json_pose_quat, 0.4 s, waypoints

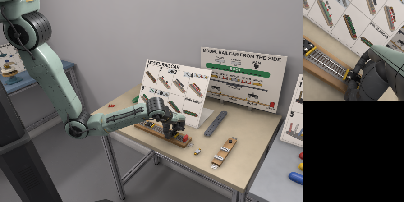R 489 -231 24, 0 0 -100, 98 20 0, 12, tips 23 34 129, 24 76 130, 8 54 76, -13 52 67. Base. Camera -63 -879 723, 49 71 -51, 78 -62 -12
{"arm": {"position": [0.489, -0.231, 0.024], "rotation": [0.001, -0.634, -0.773, -0.001], "gripper": 0.012, "thumb": [0.023, 0.034, 0.129], "index": [0.024, 0.076, 0.130], "middle": [0.008, 0.054, 0.076], "ring": [-0.013, 0.052, 0.067]}, "base": [0.000, 0.000, 0.000]}

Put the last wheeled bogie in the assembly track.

{"arm": {"position": [0.489, -0.231, 0.021], "gripper": 0.000, "thumb": [0.023, 0.037, 0.127], "index": [0.024, 0.071, 0.128]}}
